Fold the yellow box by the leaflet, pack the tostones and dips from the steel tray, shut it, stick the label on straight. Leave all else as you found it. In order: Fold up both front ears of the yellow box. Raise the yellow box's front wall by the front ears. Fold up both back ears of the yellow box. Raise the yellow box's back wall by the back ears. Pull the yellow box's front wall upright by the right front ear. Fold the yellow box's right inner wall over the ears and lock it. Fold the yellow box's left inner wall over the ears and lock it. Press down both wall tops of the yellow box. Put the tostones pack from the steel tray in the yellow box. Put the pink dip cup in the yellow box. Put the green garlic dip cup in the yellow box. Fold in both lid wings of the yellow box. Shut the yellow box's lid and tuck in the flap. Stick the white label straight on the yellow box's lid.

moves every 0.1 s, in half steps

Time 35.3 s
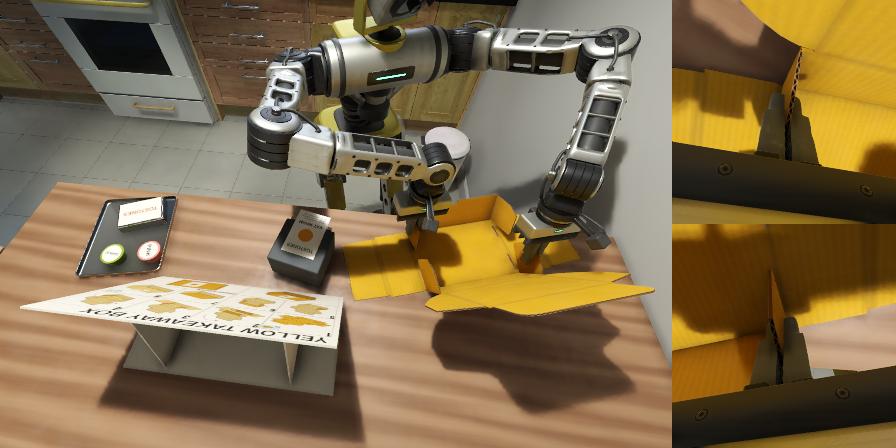C558 R549658343501600497402500481002e478588345 L612656323504595471402499483002e638582402

R503506491536500506500 L499508513466500492500e532502539
R501506490534500508500 L499508513466500492500e535522536
R501506493531500505500 L499510513467500494500e533532532
R501504496520500502500 L499510510472500495500e525528524
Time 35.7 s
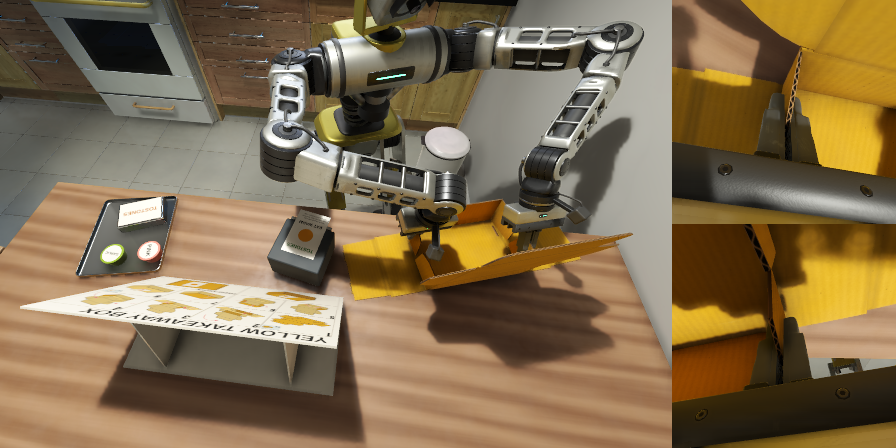C558 R550659341496597522402500481002e482595344 L611657326509584447402500483002e645585410

R501502499507500501500 L499510507477500495500
R500500500 L500512506482500496500
L499512504486502497500
L500514503
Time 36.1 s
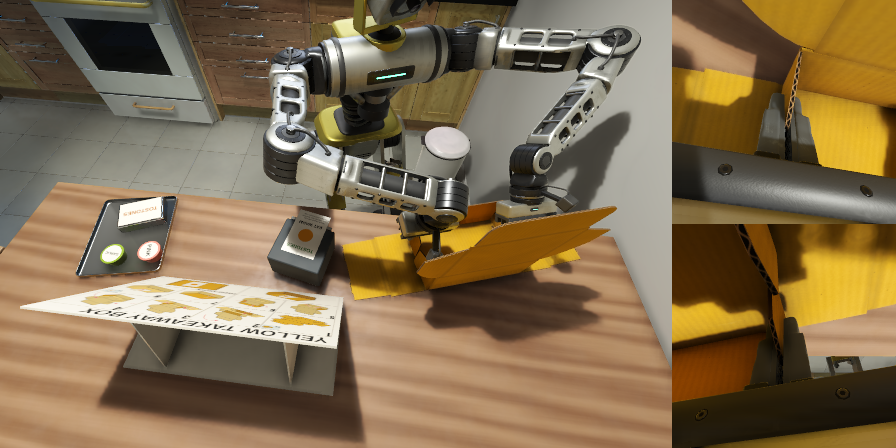C558 R550659341495597524402500481002e483595344 L611657327511577437402500483002e648588413

L499514501491500497500
hold
hold
R501498499503500500520
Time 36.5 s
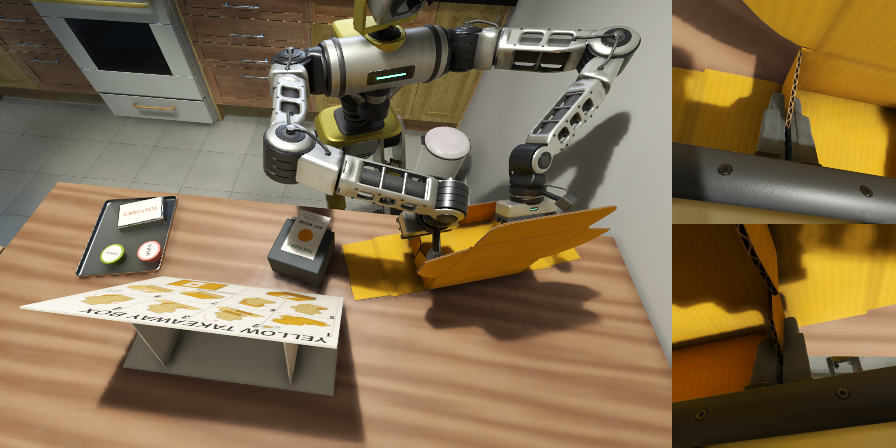C558 R549659341495597524402500481002e483595344 L611657327511576436402500483002e648588413

hold
R500500500
hold
R500494500
